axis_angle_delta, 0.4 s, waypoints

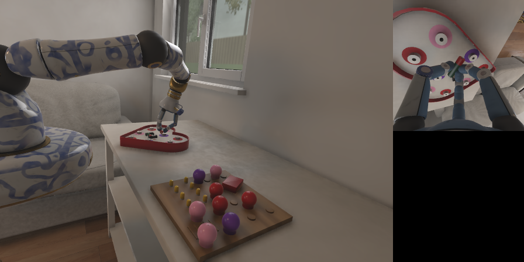R 491 312 88, -30 9 -95, -92 25 31, 6, tips 0 -18 147, 5 5 146, -6 5 145. Camera 287 -603 352, 36 89 -27, 93 -36 8

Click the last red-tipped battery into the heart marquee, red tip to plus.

position: -2.4 6.1 -1.0; rotation: 0.02 0.07 1.00 24.1; gripper: 0.0; thumb: 0.0 1.8 -0.9; index: -1.7 -1.3 -1.4; middle: 1.7 -1.1 -1.2
